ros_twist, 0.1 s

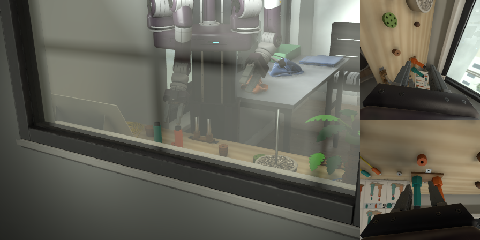R 364 -50 120, 54 -5 -84, -1 100 -6, 42. L 333 243 275, 67 -32 -67, 61 -28 74, 46. Base. Camera 2035 540 766, -89 -30 -34, -30 95 -3

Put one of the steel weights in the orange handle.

right_twist: {linear: {x: -0.080, y: 0.073, z: 0.020}, angular: {x: 0.33, y: 0.75, z: -0.95}}
right_gripper: {position: 0.042}
left_twist: {linear: {x: 0.000, y: 0.000, z: 0.000}, angular: {x: 0.00, y: 0.00, z: 0.00}}
left_gripper: {position: 0.046}
cmd_vel: {linear: {x: 0.000, y: 0.000}, angular: {z: 0.00}}
